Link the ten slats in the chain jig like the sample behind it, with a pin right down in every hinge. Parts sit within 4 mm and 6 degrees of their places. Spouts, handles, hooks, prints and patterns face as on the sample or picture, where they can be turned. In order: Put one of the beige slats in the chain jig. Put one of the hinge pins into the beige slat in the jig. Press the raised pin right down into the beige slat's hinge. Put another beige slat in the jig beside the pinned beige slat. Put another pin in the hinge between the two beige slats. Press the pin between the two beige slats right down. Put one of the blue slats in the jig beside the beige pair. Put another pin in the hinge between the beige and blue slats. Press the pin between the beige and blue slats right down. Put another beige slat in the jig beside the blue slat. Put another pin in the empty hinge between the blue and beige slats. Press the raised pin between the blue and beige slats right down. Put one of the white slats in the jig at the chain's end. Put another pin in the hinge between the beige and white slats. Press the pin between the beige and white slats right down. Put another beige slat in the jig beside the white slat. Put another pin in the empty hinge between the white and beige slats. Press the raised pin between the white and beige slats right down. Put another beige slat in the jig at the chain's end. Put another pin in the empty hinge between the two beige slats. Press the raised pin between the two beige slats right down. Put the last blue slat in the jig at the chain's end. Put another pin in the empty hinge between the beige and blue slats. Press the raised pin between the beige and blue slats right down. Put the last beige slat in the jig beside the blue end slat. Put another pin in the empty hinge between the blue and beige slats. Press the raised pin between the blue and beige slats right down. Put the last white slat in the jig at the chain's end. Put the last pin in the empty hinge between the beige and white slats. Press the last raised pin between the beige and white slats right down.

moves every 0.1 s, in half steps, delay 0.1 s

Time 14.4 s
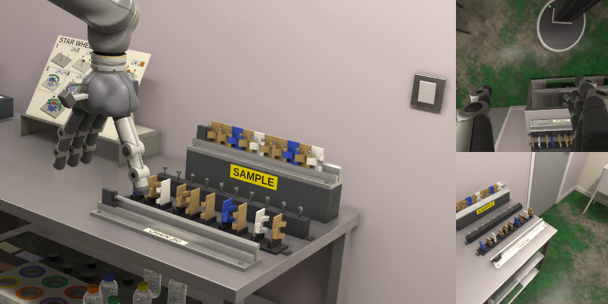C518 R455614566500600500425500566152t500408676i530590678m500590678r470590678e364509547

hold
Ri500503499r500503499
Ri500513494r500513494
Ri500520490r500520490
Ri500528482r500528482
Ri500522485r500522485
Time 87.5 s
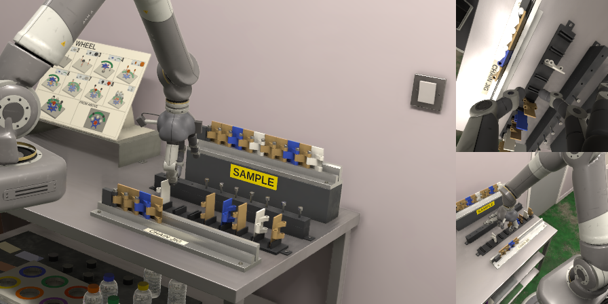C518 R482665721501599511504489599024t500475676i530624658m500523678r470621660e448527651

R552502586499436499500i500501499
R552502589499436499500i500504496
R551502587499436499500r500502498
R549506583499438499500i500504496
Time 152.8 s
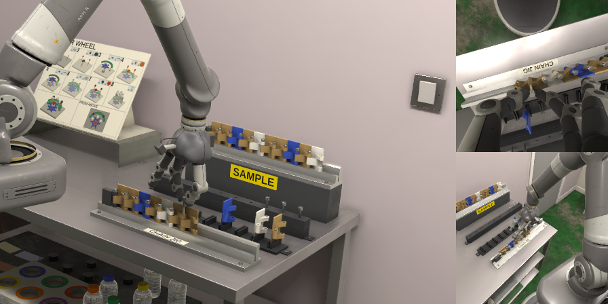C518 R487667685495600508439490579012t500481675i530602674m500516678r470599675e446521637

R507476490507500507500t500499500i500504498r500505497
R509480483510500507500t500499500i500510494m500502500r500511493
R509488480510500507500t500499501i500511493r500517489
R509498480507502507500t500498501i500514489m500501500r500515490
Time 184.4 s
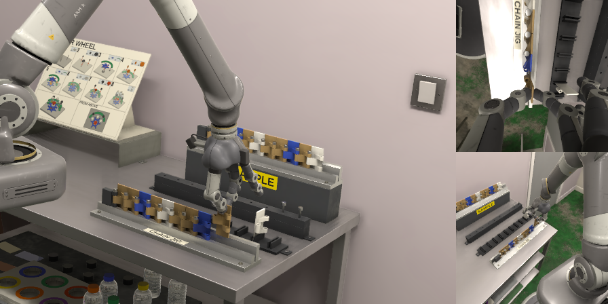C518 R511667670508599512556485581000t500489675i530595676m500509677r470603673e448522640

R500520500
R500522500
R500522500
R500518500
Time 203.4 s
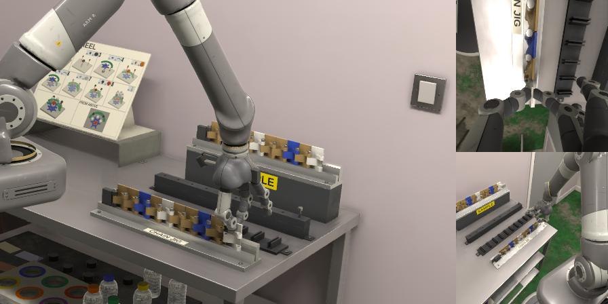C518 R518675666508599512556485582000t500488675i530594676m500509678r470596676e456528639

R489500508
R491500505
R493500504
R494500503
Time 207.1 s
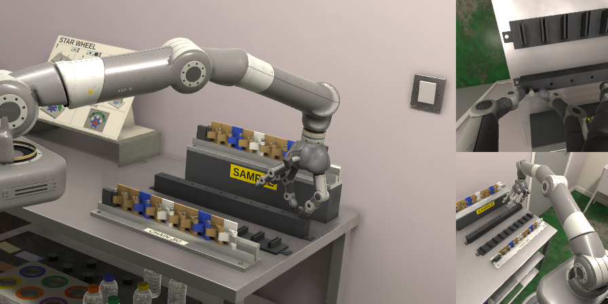C518 R562678709494600505430492571024t500475676i530624657m500523678r470625657e483583658

hold
hold
Rt500505500m500494500
R499502501
Rm500494500
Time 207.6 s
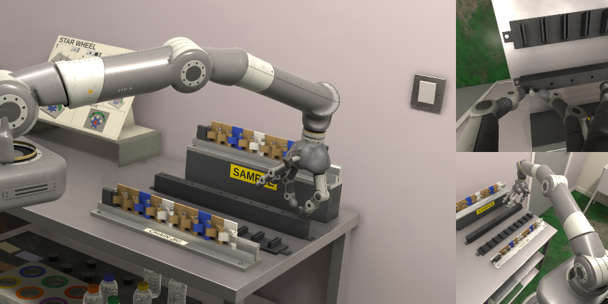C518 R562677710494600506431492572020t500477676i530624657m500520678r470625657e483583658

R500502500t500505500m500494499
R501502499t500505500m500494500
Rm500495500
R500500500t500501500m500499500
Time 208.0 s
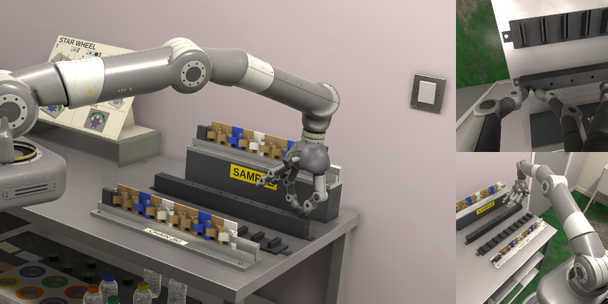C518 R562678710494600506431492571009t500482676i530624657m500514679r470625657e483584658

R500498500t500503499i500498502m500493497r500498502
R500492500t500507497i500495505m500488494r500493506
R500482500t500509496i500493506m500485493r500493506
R500458500i500492506r500492506
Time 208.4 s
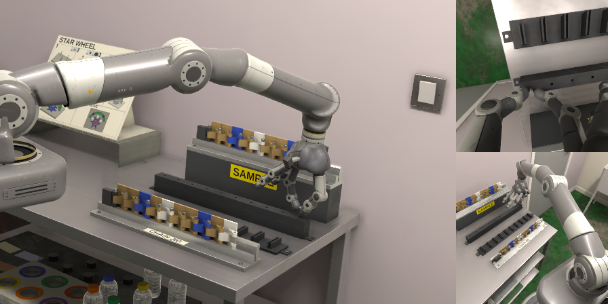C518 R562677710494600506431492571007t500483676i530622659m500513678r470621660e483582658

R494438497t500509496i500492506m500486494r500492506
R480428485499502499500t500509497i500492506r500492506
R465432472500504500500i500492505r500492505
R450454462500504500500i500492505m500485494r500492505
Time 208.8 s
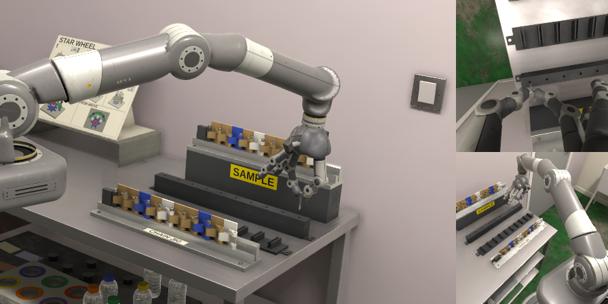C518 R559664708495600505431493572006t500483675i530612667m500513678r470612667e479566654

R440480455500504500500i500492505r500492505
R435494449499504501500i500492505r500492505
R423496443500506503500i500492505r500492505
R414498436500506503500
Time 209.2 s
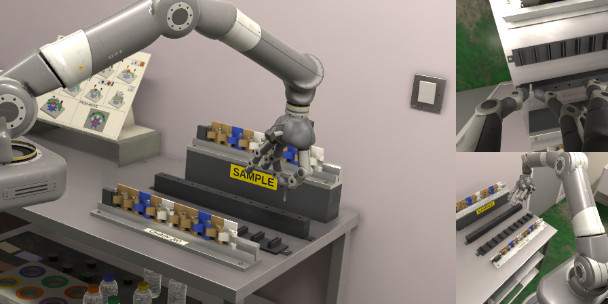C518 R546659697496600506434493574006t500483676i530602673m500513678r470602673e471546645

R408498430500506503500
R408498430500506503500
R408498430500506503500
R412500432499506501500
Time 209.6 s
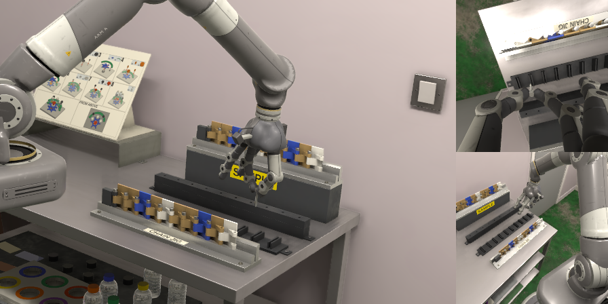C518 R526659682496600507437492578006t500483676i530598676m500513678r470598675e459529636

R428504439499504501500
R447510451
R471510467
R486508483
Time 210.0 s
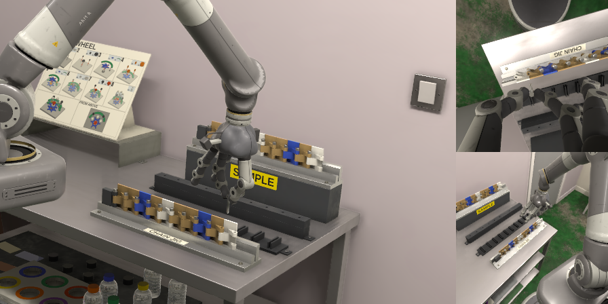C518 R512660670496600507439492579006t500483676i530598676m500513678r470598675e452523630

R494504494
hold
hold
hold
hold
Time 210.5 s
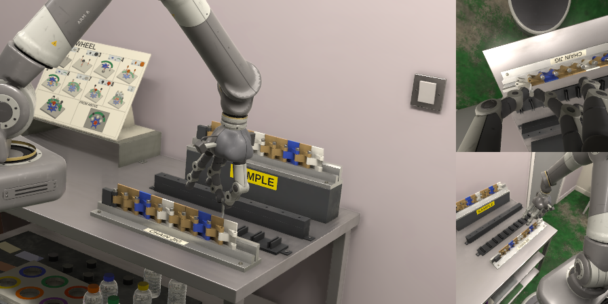C518 R511661669495600506439492579006t500483676i530598676m500513678r470598675e452523630

R500504500497502500500
R500512500496502498500
R500518503
R500520500
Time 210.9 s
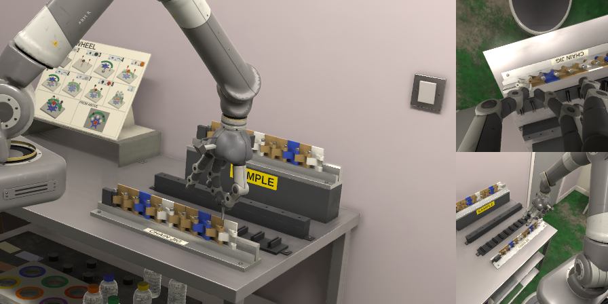C518 R511663669496600505440494580006t500483676i530598676m500513678r470598675e453524632

R500520497
R500516500
R500512500
R500510500
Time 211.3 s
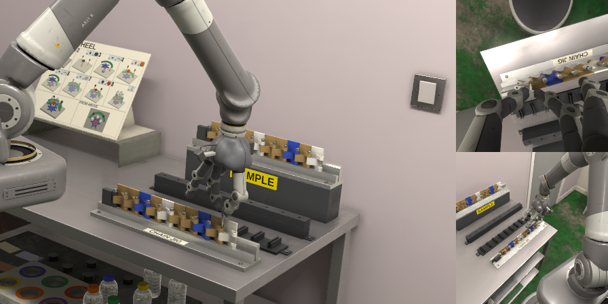C518 R511667669496600504440494580006t500483676i530598676m500513678r470598675e455525632

R500508500
R500506500
hold
hold
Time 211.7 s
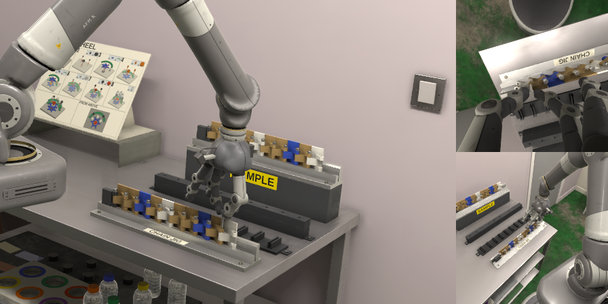C518 R511668669496600505440494580006t500483676i530598676m500513678r470598675e456526632

hold
Rt500505498m500493497
R500502500t500499500m500499500
R500500500t500498500m500501500
R500498500t500497500m500502500
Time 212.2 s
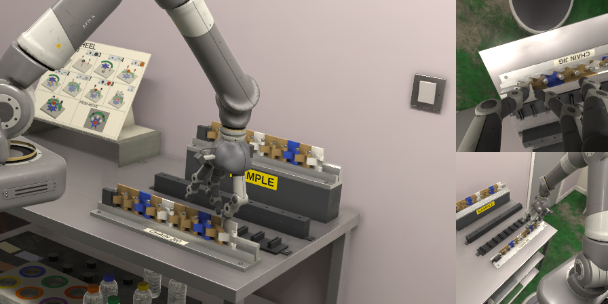C518 R511668669496600505440494580009t500482676i530598676m500514678r470598675e456526632

R501488499503500503500t500496500m500504500
R502478496507500504500
R506476489510500507500t500498500i500503498m500504500r500503498
R509480483511500509500i500514492r500515491
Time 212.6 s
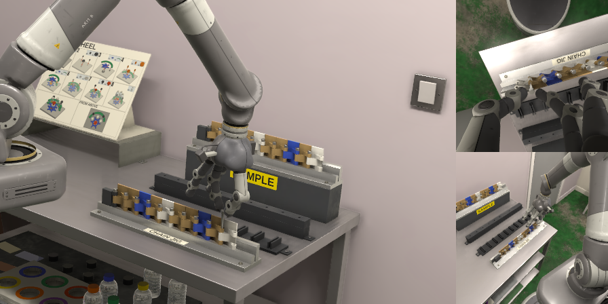C518 R511664668493599509440489579016t500478676i530598675m500518678r470598675e455525628

R512490480511500509500i500515491r500516490
R510500479511500509500i500514490r500516489
R507506487508500506500i500507494r500514490
R502510496i500507495r500511492
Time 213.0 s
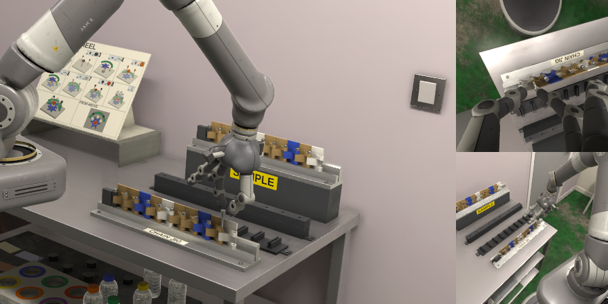C518 R513664664487598516441479578018t500478676i530611668m500519678r470617663e458527622

R499512499r500507494e504504507
R499516499i500514488r500503497
R497520500i500511491r500502498
R497528497r500503497
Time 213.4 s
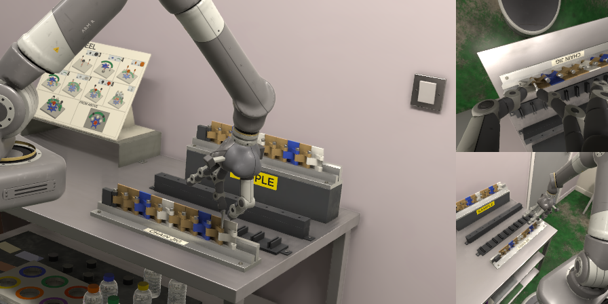C518 R513666664487598517441479578017t500478676i530620661m500519677r470621660e460528623

R497534497
R499536499m500501502r500505496
R499536499r500503497
R499536499r500504496
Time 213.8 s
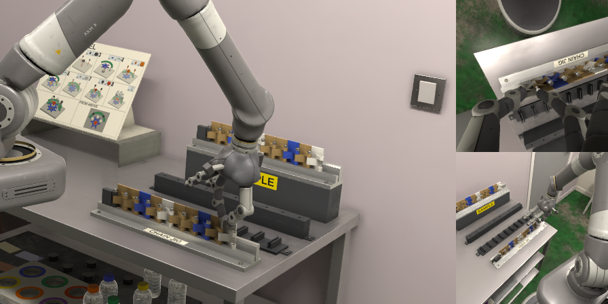C518 R513670664487598518441478578017t500478676i530625657m500519676r470623658e462530622

R499544499m500502503
R500542500m500502503r500501499
R500530500m500503504
R497524500
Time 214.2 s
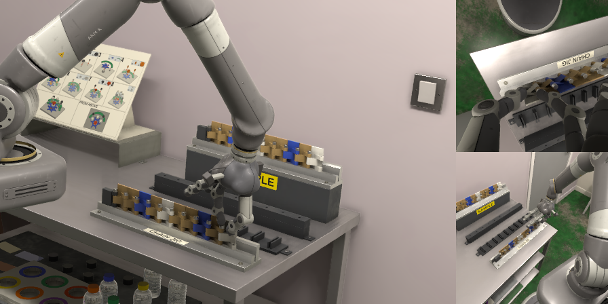C518 R513675664487598518441478578017t500478676i530625657m500518676r470625657e465533623

R497526500
Rm500504505
hold
hold
R499512499m500505506
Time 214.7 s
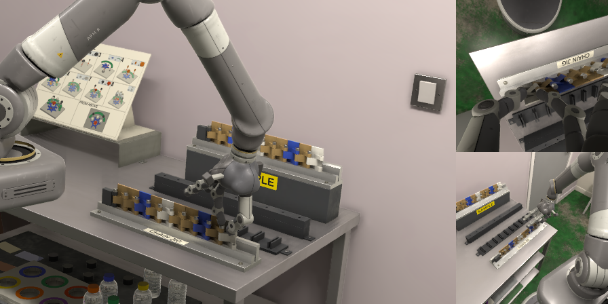C518 R513675664487597518441478577017t500478676i530625657m500518676r470625657e465533622

R499498499
R497476500496502498500
R496458501497506500500m500504502
R500460503497520500500m500498498
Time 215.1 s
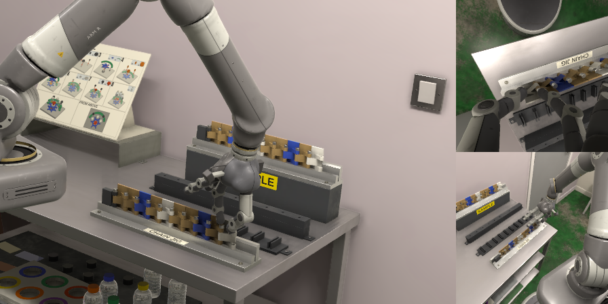C518 R513671663487598517442479579021t500478676i530625657m500523682r470625657e461529622

R503478503497536500500m500497496
R506492506497554497500
R504498507497570497500m500499498
R503500509497578500500
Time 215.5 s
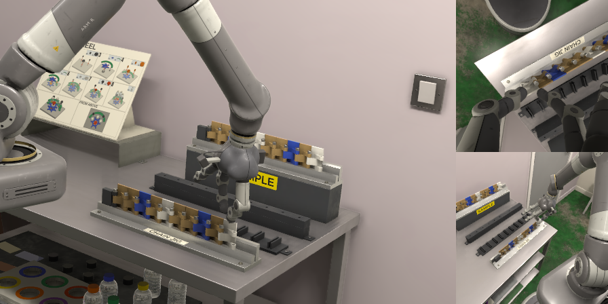C518 R514667664494598518471481594018t500478676i530625657m500520678r470625657e456525626

R505500509497580500500
R507500510497578500500
R503502509497574500500
R504504507497562500500
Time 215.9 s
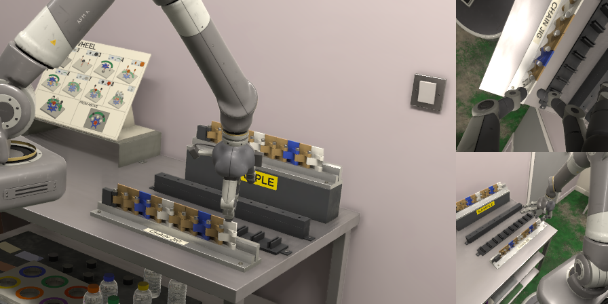C518 R515667666505598517529483594018t500478676i530625657m500520678r470625657e451523634

R503510506497546500500
R503524503499526501500
R500536500500510500500
R501532499
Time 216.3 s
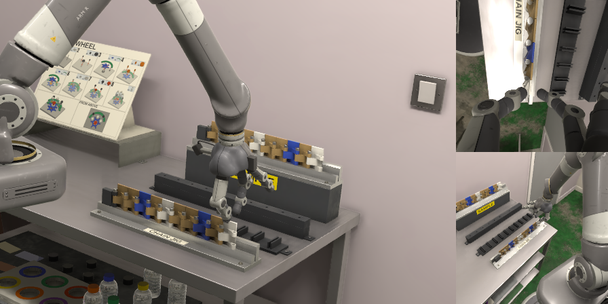C518 R516670667509599513556484582018t500478676i530625657m500520678r470625657e452525640

R500518500
R499506501
hold
hold
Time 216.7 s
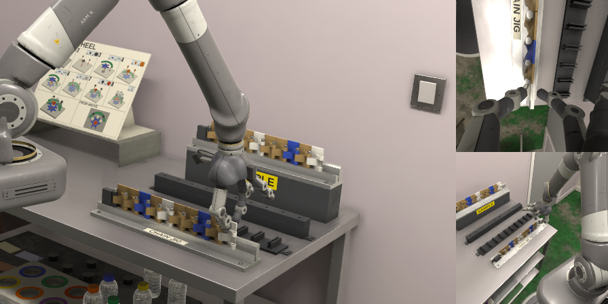C518 R516674667509599513556484581018t500478676i530625657m500520678r470625657e454526640

hold
hold
R500502500499500501500t500505500m500495500
hold
R499504501m500495500
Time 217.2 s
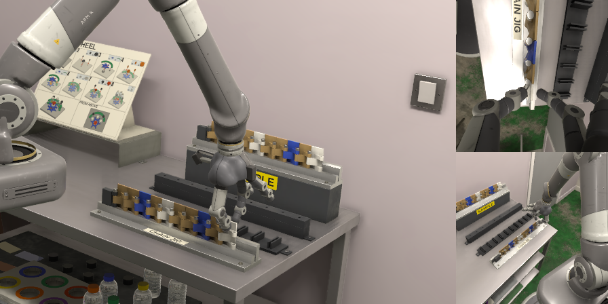C518 R516674667509599513556485582012t500481676i530625657m500517678r470625657e454527640

Rt500505500m500495500
Rt500505500m500495500
R500502500t500505500m500495500
Rt500505500m500495500
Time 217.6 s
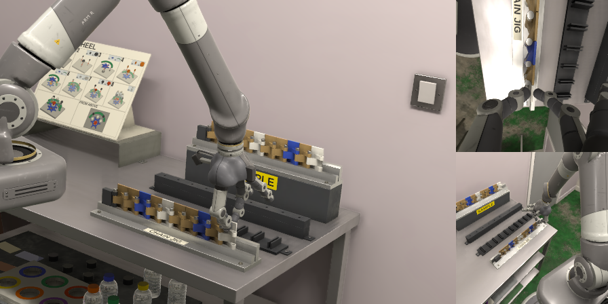C518 R516675667508599513556485581002t500486676i530625657m500512678r470625657e454527641

R500502500t500501500m500499500
R501502499t500505498i500498502m500491496r500497502
R503502497t500509495i500494505m500483491r500493506
Rt500513493i500492507m500478488r500492506
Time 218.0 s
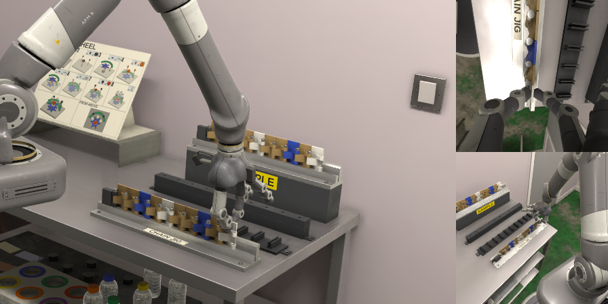C518 R516675667508599513556485581000t500488676i530623658m500510678r470622659e454527640

R503500497i500492506m500479489r500492506
Ri500492506m500479490r500492506
R504500499i500492506r500492505
Ri500492505r500492505
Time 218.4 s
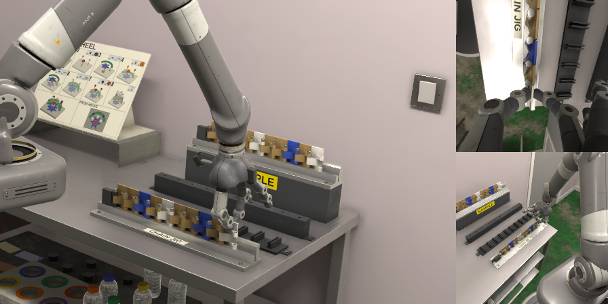C518 R516675667508599513556485582000t500488675i530613666m500509677r470612666e455527640

Ri500492505r500492505
Ri500492505r500493504
Ri500492505r500493504
Rt500509496i500495503m500484493
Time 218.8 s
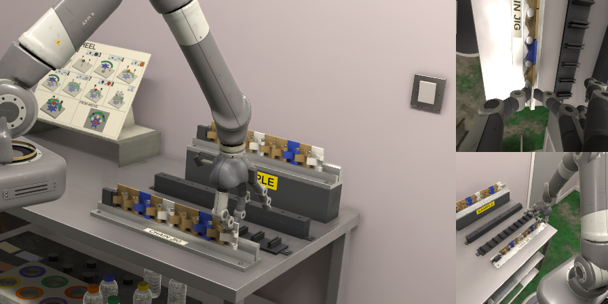C518 R517675667508599513556485582000t500488675i530604672m500509677r470603672e455527640

Rt500503499i500501499m500494498r500501500
Rt500499500i500505497m500501500r500504498
Rt500498500m500502500
R499496499t500497500m500503500
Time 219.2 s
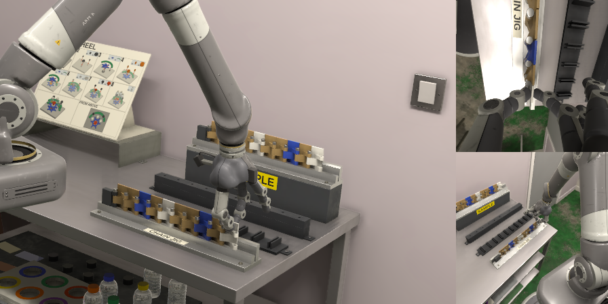C518 R517675667509599513556485581002t500486675i530605671m500512678r470604671e455527640

R499482499t500496500m500504500
R499464499t500487500i500509494m500513500r500510494
R496440496t500486500i500513491m500515500r500513491
R493422490t500488500i500513490r500515490
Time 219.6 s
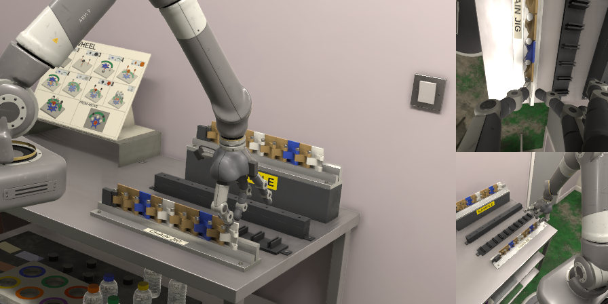C518 R516668666509599513556484582021t500477675i530613667m500522678r470612666e450523639

R488420481i500510492r500511492
R483428477i500507494r500507495
R488450481r500503497
R492472489
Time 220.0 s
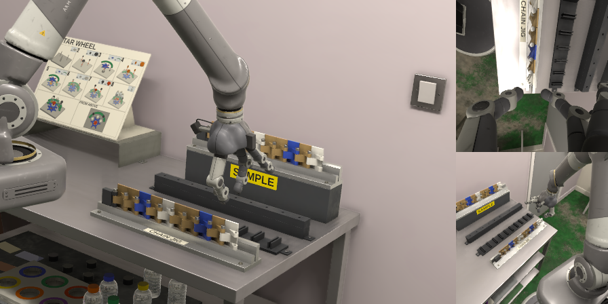C518 R513652662509599513556484581034t500471675i530623658m500528678r470623659e438516634

R497490494r500503497
Ri500501499
hold
hold
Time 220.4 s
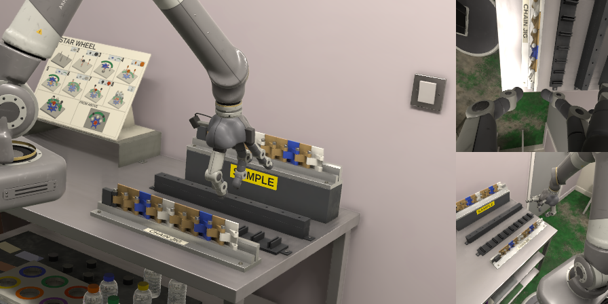C518 R513651661509599513556485581034t500470675i530624657m500528678r470622659e437515633

hold
hold
hold
hold
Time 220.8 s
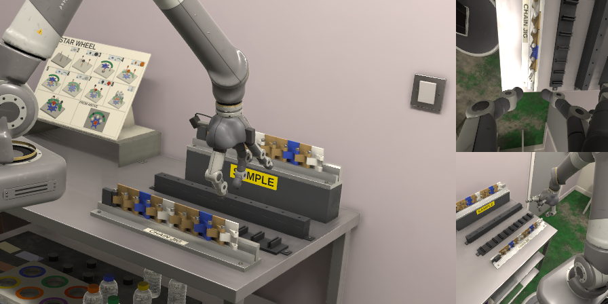C518 R513651661509599513556485581034t500470675i530625657m500528678r470622659e437515633

hold
hold
hold
hold
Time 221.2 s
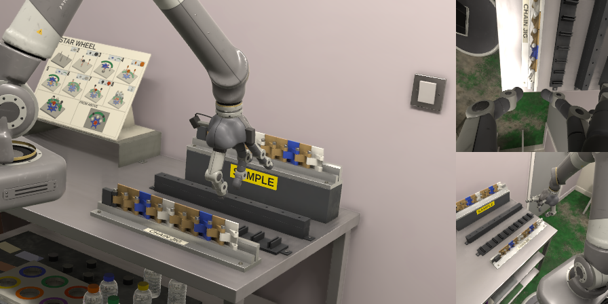C518 R513651661509599513556485582034t500470675i530625657m500528678r470622659e437515633

done
